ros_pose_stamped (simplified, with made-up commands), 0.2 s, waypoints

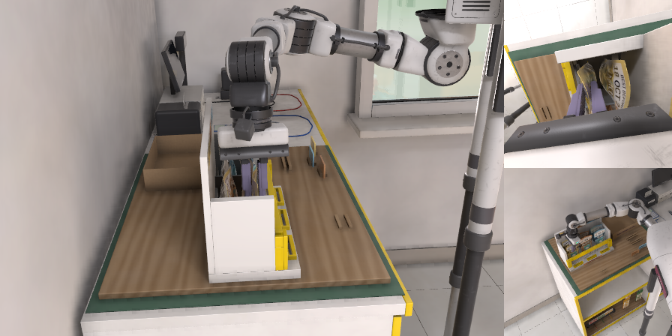R 506 550 133, -6 14 -99, 90 43 0, 12. Base. Camera 231 1289 527, 32 -86 -40, -94 -34 -3
pose: {position: {x: 0.5058, y: 0.5500, z: 0.1329}, orientation: {x: -0.531, y: -0.844, z: -0.041, w: 0.062}}
gripper: {position: 0.0122}
base: {forward: 0.0000, left: 0.0000, turn_left: 0.000}

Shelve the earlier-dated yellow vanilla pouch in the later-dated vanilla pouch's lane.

pose: {position: {x: 0.5058, y: 0.5501, z: 0.1328}, orientation: {x: -0.531, y: -0.844, z: -0.037, w: 0.060}}
gripper: {position: 0.0272}
base: {forward: -0.0002, left: 0.0001, turn_left: 0.000}
